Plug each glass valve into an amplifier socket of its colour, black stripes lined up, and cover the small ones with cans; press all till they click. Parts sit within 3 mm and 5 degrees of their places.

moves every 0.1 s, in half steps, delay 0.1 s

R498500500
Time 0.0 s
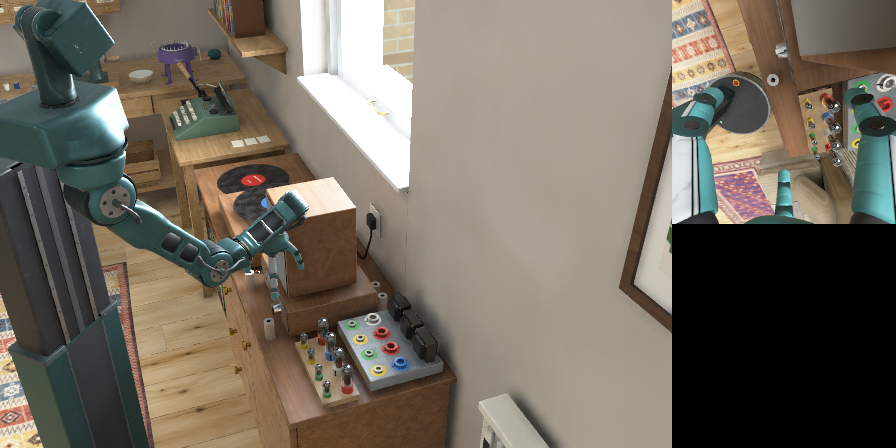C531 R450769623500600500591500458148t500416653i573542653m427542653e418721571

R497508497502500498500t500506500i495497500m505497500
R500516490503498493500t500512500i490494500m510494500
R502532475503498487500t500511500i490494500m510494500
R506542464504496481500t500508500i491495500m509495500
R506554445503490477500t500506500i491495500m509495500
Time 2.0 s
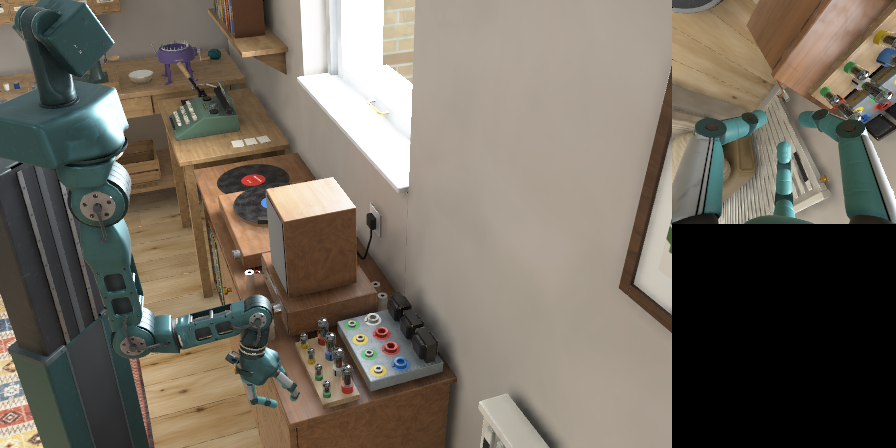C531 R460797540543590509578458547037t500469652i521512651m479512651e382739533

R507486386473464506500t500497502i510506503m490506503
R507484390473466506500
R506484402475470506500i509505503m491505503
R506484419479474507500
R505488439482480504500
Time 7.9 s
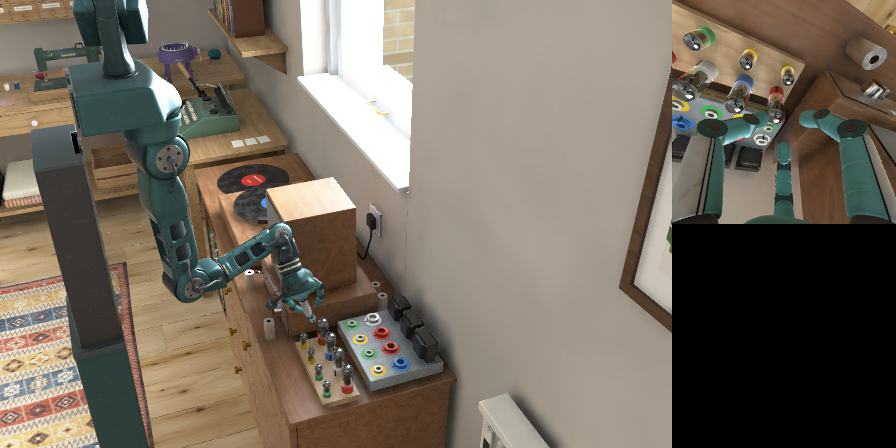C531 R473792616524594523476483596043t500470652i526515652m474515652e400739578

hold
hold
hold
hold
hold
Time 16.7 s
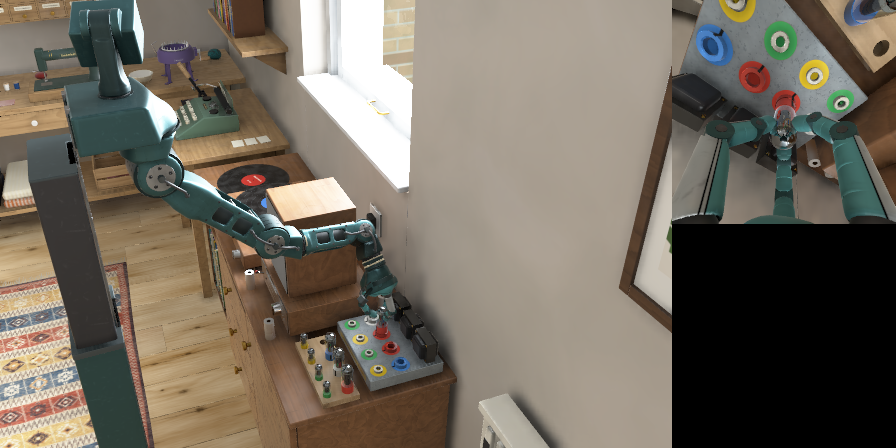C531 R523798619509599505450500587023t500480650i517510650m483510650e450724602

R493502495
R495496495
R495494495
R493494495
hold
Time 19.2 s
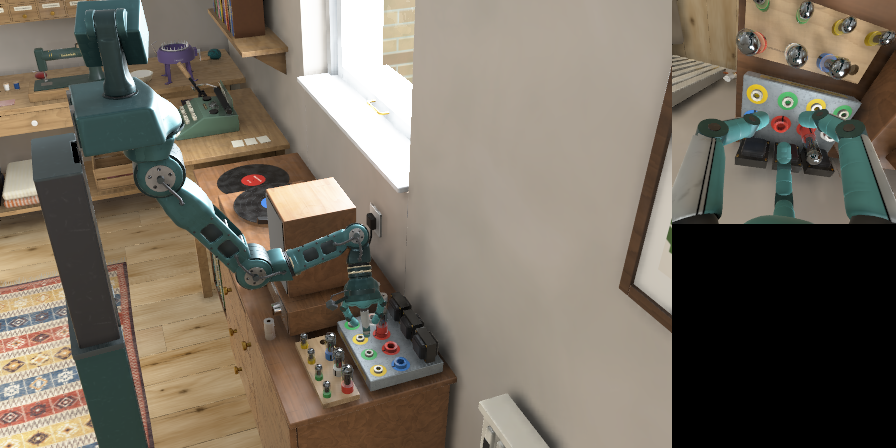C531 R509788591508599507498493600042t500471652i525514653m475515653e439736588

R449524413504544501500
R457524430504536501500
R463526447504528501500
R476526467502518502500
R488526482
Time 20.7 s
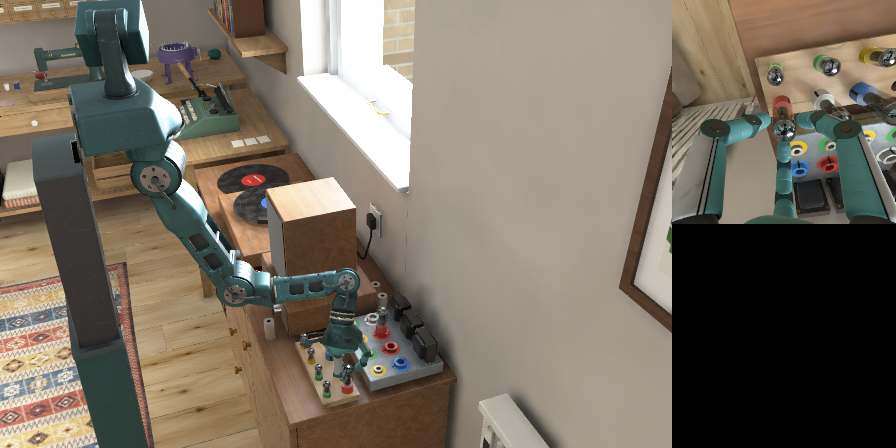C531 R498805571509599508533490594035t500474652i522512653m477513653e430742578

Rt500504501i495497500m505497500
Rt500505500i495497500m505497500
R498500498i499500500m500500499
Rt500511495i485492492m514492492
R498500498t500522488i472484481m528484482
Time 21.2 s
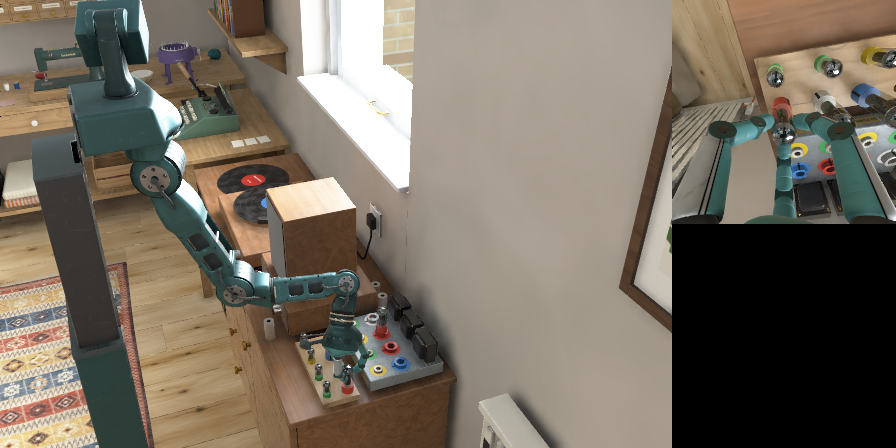C531 R498806571509599508533490594027t500478653i518511653m480511653e430742578

R498492498t500529482i464479471m536480473
R498482500t500528483i465480472m535480474
R498474498i466480473
R498472498
R496480499
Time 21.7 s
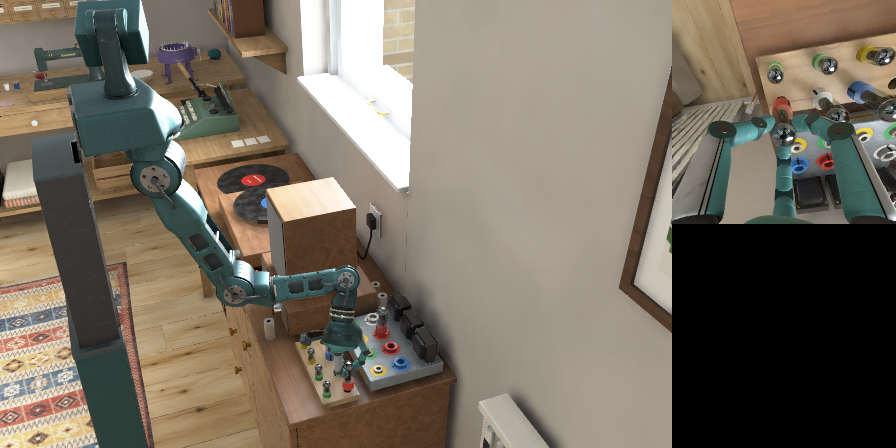C531 R498802571509599507533490594024t500479652i517510652m482510652e430742578

hold
hold
hold
R503494505500494500500
R511484514500488502500
R522470526499478504500
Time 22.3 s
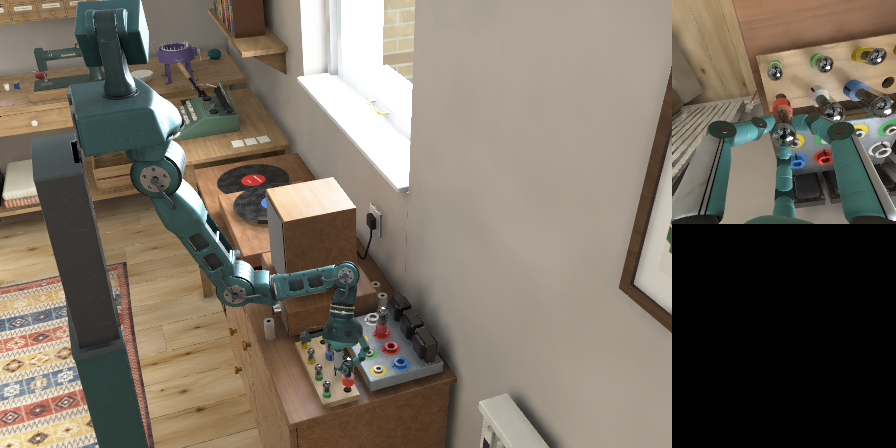C531 R499800572509599508531490595024t500479652i517510652m482510652e430742578

R530462534497470505500
R544456549497458505500
R555458561499450504500
R568464573500444502500
R573474578500442500500
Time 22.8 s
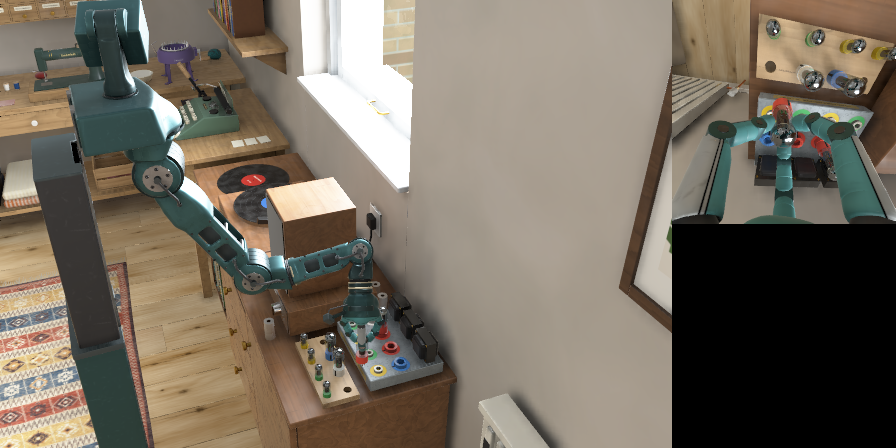C531 R510790584502600508498492600024t500479652i517510652m482510652e440737583

R570486574500444498500
R562494566502448498500
R547506551503458495500
R531516536503470495500
R512524518502484498500
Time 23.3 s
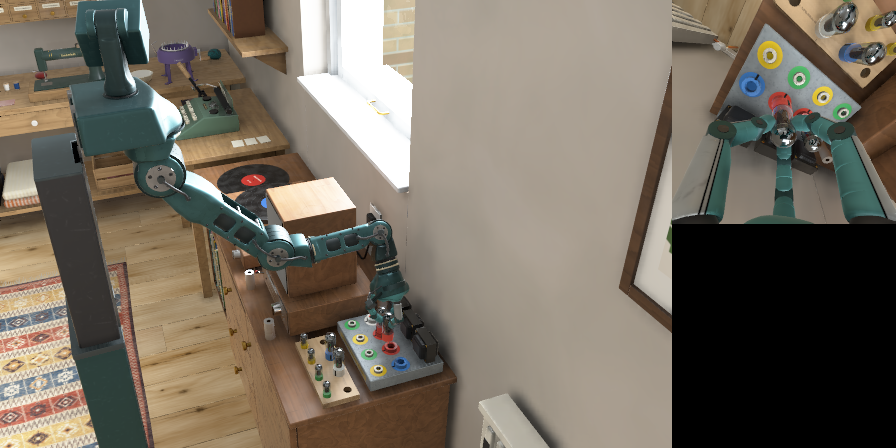C531 R526789601499600508455492589024t500479652i517510652m482510652e452726592

R499522506
R494514499
hold
R493498495500500498500
hold
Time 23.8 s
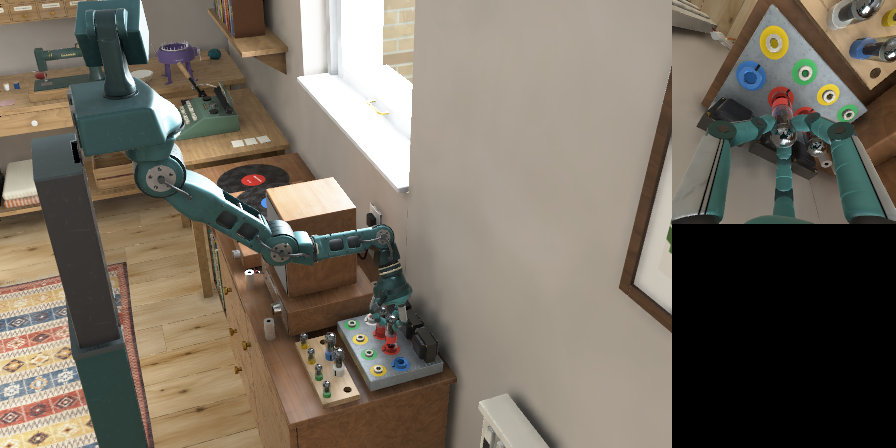C531 R528793603499600509451492587024t500479652i517510652m482510652e455723593

hold
R493500497
R493504497i465481473m534481475
R493510497
R493516497
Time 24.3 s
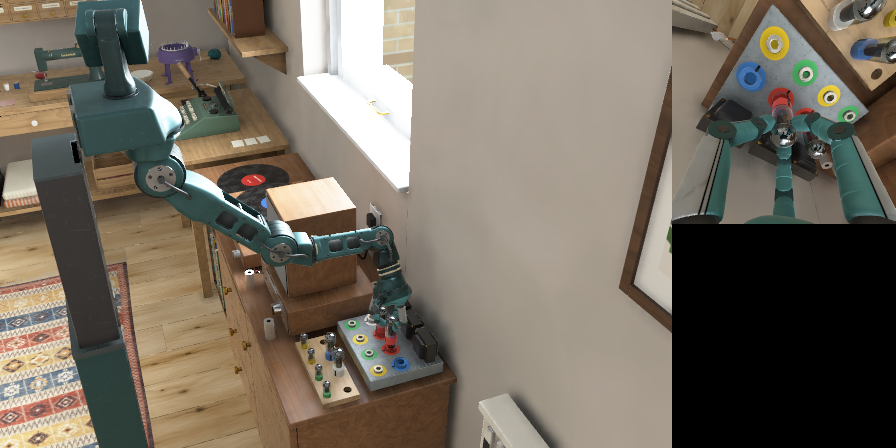C531 R528794603499600508451492587024t500479652i517510652m482510652e454724593

R491522498500500500500
R491524496
R491524496
R487526497
R476534495499500504500
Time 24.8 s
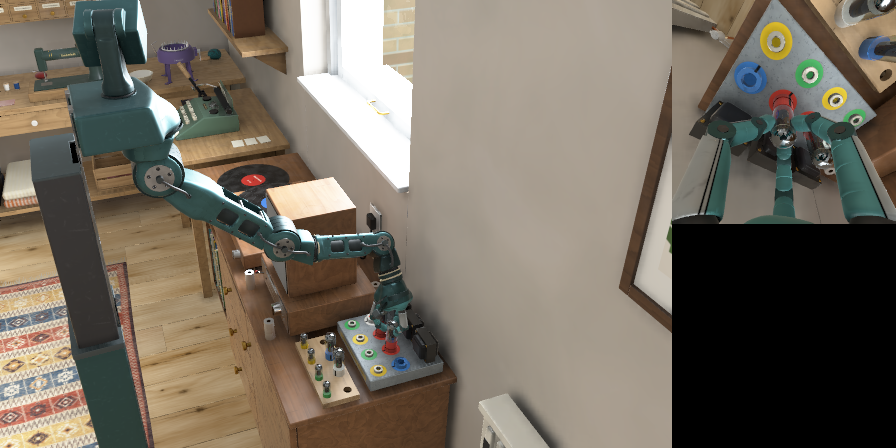C531 R529798603500600508451493587023t500480651i517510651m483510651e457721594

R485528497
hold
hold
hold
R498512498501500496500
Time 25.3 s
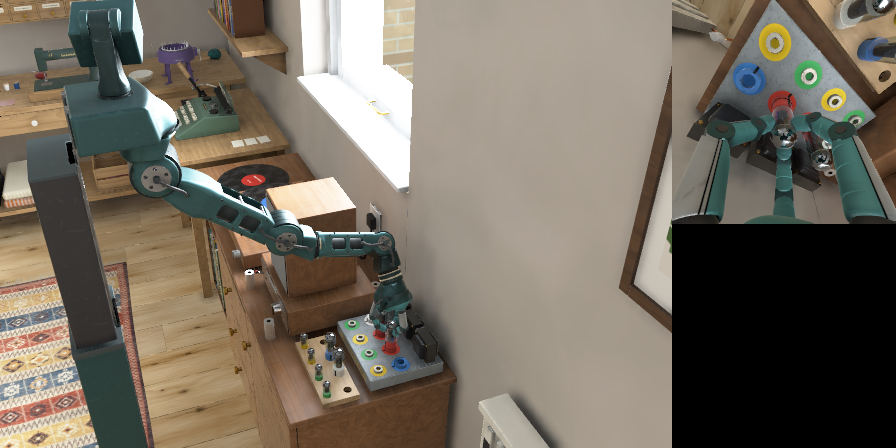C531 R528798603499600508451493587023t500480651i517510651m483510650e460718595

R493506497502500498500
R487502495502500500500
R488494494
R489490496
R489488496
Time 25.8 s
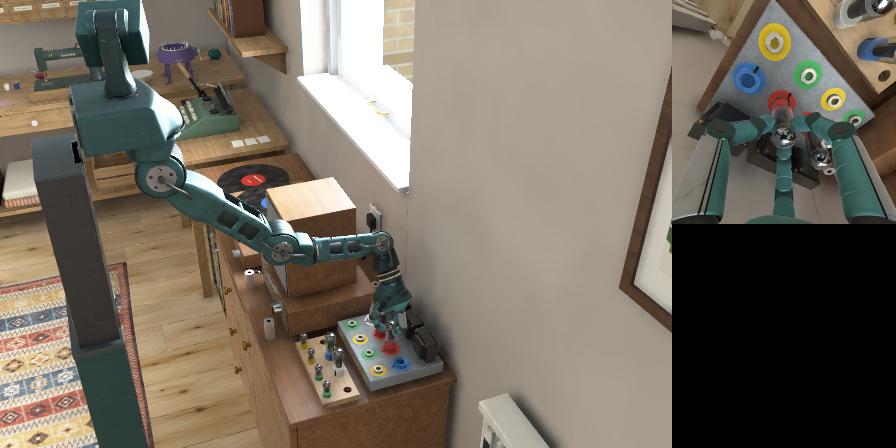C531 R528798603499600509450492586023t500479651i517510651m483510651e455723593

R491488496
R491488496
hold
hold
R491490496500500500500t500518492i478487487m522487487
R491492496t500503499i496498499m504498499
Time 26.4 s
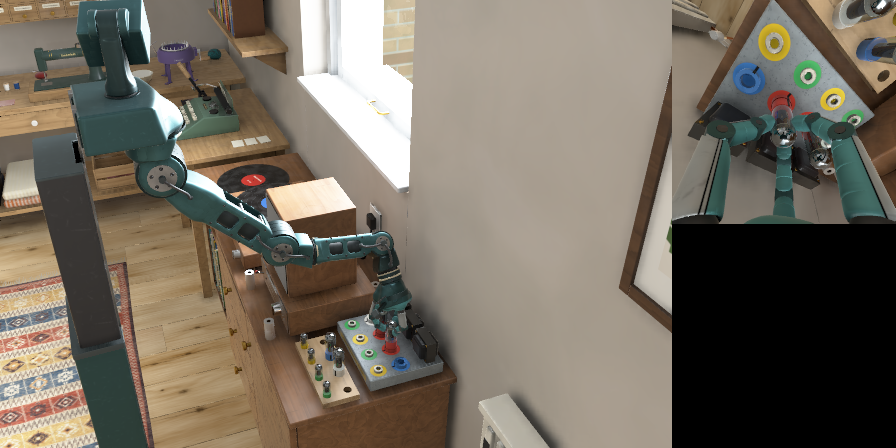C531 R528798603499600509450492587023t500479651i517510652m483510651e455724593

Rt500499500i501500500m499500500
R491492496t500499499
R491484496t500499499i501501499m499500499
R491472498t500498499i502501499m499501499
R491460498t500495501i506504500m496502500
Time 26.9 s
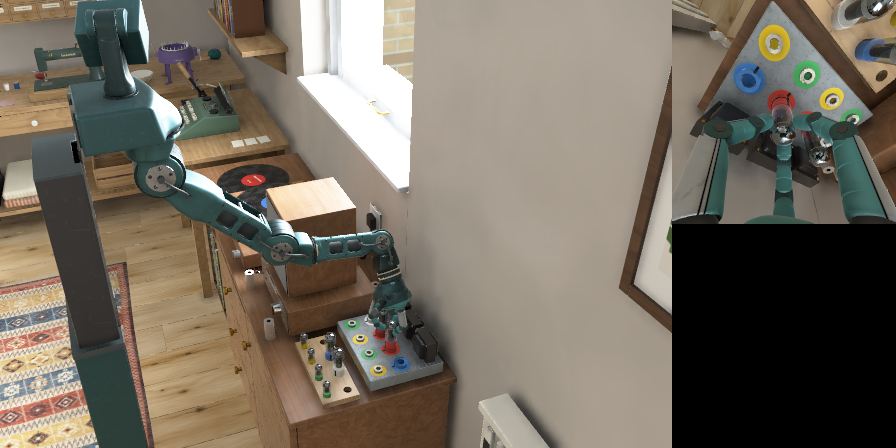C531 R528796603499600509451492587029t500476651i519511652m480512652e455723593

R489452498500496500500t500495501m495503500
R481454496500486500500t500497501
R466464494498472498500
R441482493499452496500
R417496496501436496500
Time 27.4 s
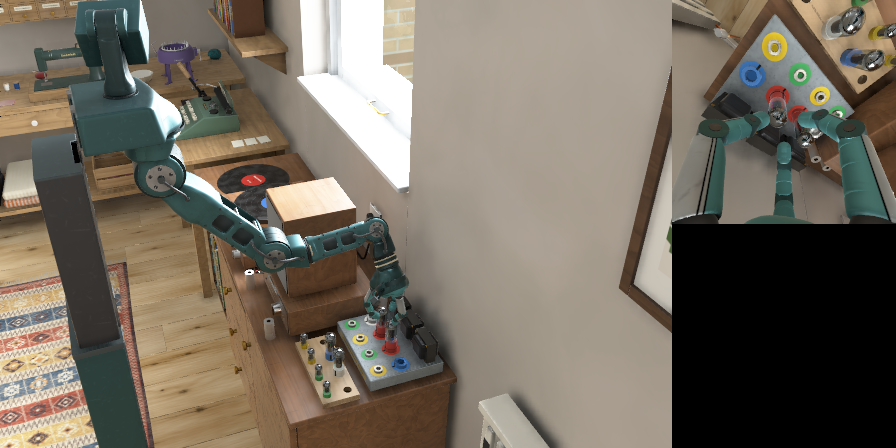C531 R525786603499600508442493581041t500471652i525514652m475515652e449729592

R395510497503426493500
R387520497502420491500
R389526499504424491500
R397530499506430492500
R418532500505444495500
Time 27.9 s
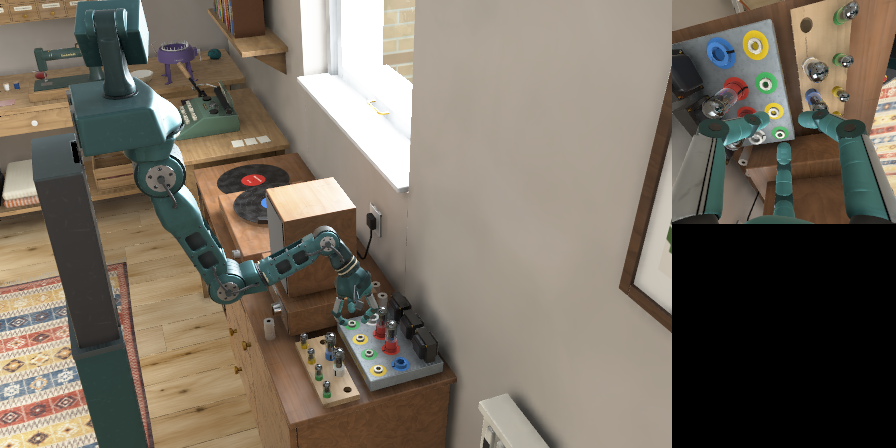C531 R500788602500600509405497531041t500471652i525514652m474515652e420746582

R438534500503460497500
R463532500503476497500
R481528498
R491518498500496500500
hold
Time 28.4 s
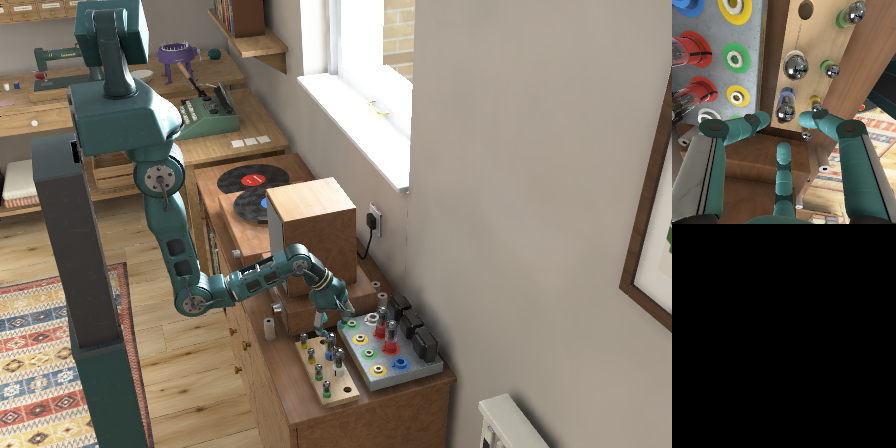C531 R487795602501599512400501500041t500471652i525514652m474515652e403749577

hold
hold
R500512500
R500526500
R500538500
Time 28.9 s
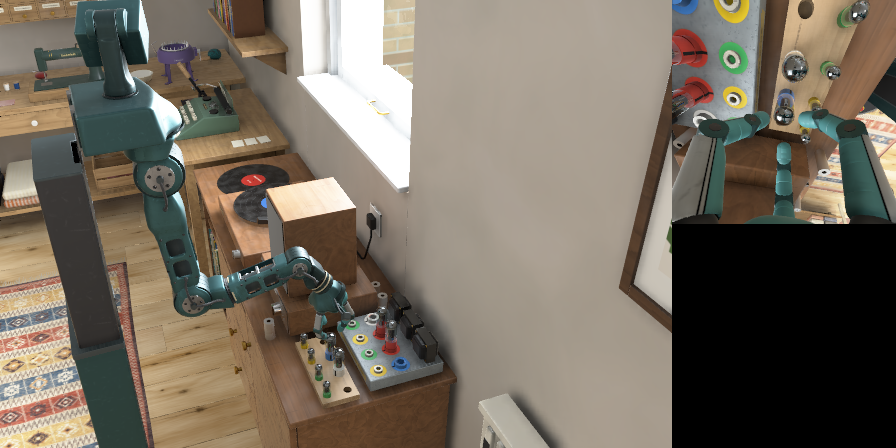C531 R487798602500599512400500499041t500471652i525514652m474515652e403749577

R498542498t500502500i498499500m501499500
R498536498t500504500i496498500m503498500
R496524499t500504500
R498512498t500504500i496498500m503498500
Rt500504500i496498500m503498500
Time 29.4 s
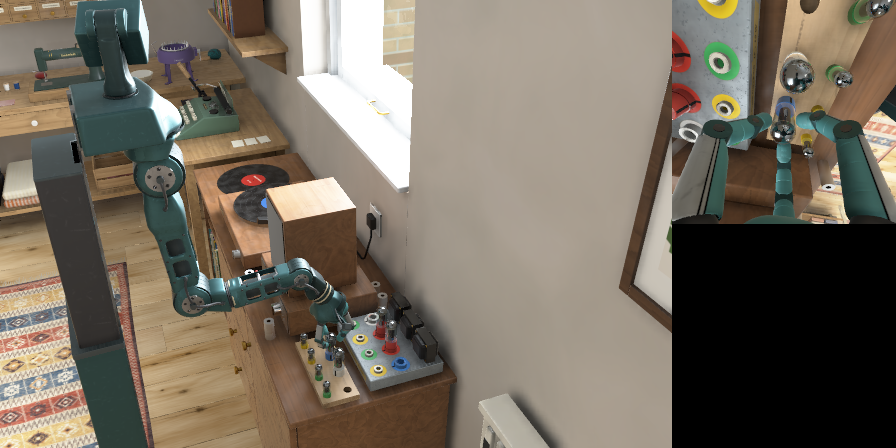C531 R487806603500599512400500499034t500475652i522512652m477513652e403749577

Rt500504500i496498500
Rt500504500i496498500m503498500
Rt500499500i501500500m503498501
R498498498t500505498i493496497m505497498
R498492498t500517492i479488488m519489489
R498484500t500522489i473484483m525486484
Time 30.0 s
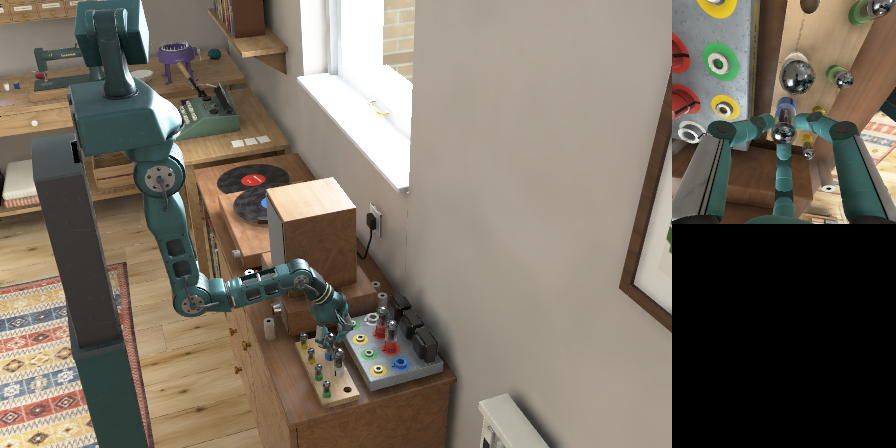C531 R487806602500599512400500499028t500478652i519511653m480511653e403749577

R498476500
R498472500i475485484
R498480498
Rm523487486
hold
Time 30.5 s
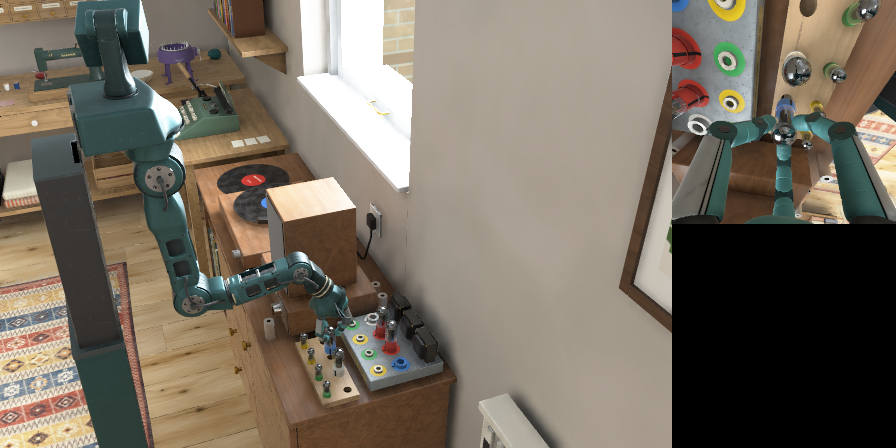C531 R487800603500599512400500499024t500480652i517510652m481511651e403749577

hold
R507492496500508502500
R519482494500518502500
R537468490500532502500
R552460484499546504500
